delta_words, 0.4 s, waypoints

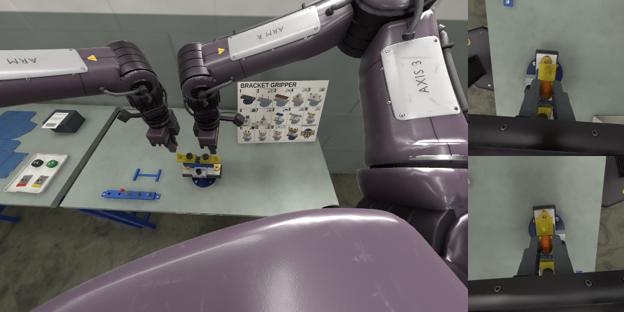R -69 440 315, 1 100 0, -4 0 -100, 15. L -212 441 324, 0 100 0, 5 0 100, 15. Base. Camera 677, 0 84 54, 100 0 0

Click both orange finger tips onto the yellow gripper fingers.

R right 2 down 2 tipaway 0 close 15 L right 1 away 1 tipaway 0 close 15 B500500500
